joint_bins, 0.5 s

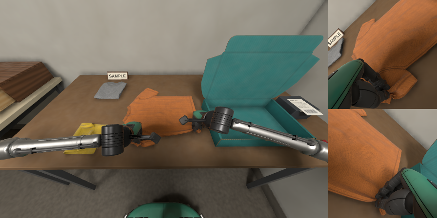R joints 61 58 -70 129 31 -77 71, 465 -149 16, 2 1 -100, 100 -1 2, 0, tips 15 40 125, 21 53 126, 4 51 126, -13 47 122, -28 49 109. L joints 74 56 -89 138 29 -84 86, 402 109 16, 0 0 -100, -100 0 0, 0, tips 15 -40 125, 22 -51 126, 5 -51 125, -12 -47 122, -27 -49 110. Torso joints 204. Base. Head 0 35. Camera 162 0 453, 70 0 -71, 0 -100 0

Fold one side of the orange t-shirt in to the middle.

133 125 132 127 141 120 122 1 128 128 128 128 128 128 128 128 128 128 128 128 128 128 128 134 129 137 129 146 124 122 0 128 128 128 128 128 128 128 128 128 128 128 128 128 128 128 128 128 128 128 128 128
